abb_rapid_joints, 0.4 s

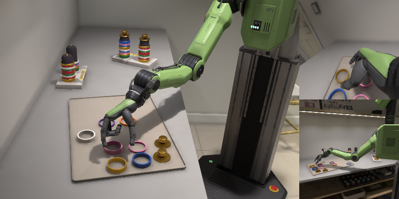R joints 41 3 62 -49 60, 773 -175 866, 49 47 -74, 69 -72 0, 45, tips 15 6 125, 15 87 126, 6 44 74, -10 40 66. Torso joints 657. Base. Camera 1401 349 1450, -74 -49 -47, -57 82 5
MoveAbsJ [41.0,3.4,62.3,-49.4,60.1], vmax, fine, tool0;
g_MoveTo 44.6;
Set_thumb [15.4,5.8,124.7];
Set_index [15.0,87.4,125.7];
Set_middle [6.1,43.5,74.3];
Set_ring [-9.9,40.2,66.0];
Set_torso [656.6];
Set_base [0.0,0.0,0.0];

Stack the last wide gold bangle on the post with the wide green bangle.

MoveAbsJ [42.5,3.1,59.4,-48.4,59.4], vmax, fine, tool0;
g_MoveTo 45.3;
Set_thumb [15.5,5.2,124.7];
Set_index [15.0,86.9,125.7];
Set_middle [6.1,43.5,74.4];
Set_ring [-10.0,40.2,66.1];
